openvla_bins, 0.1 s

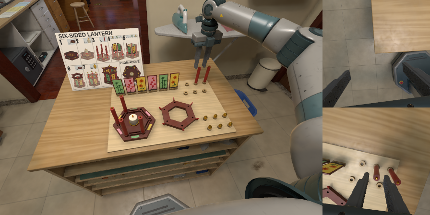R 207 -226 754, 0 64 77, 97 -19 16, 36. L -516 101 370, 0 64 77, 97 -19 16, 128. Base. Head -14 50. Camera 579, 0 -64 -77

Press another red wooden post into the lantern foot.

128 133 133 128 128 128 71 128 128 128 128 128 128 255 128 128 128 128 128
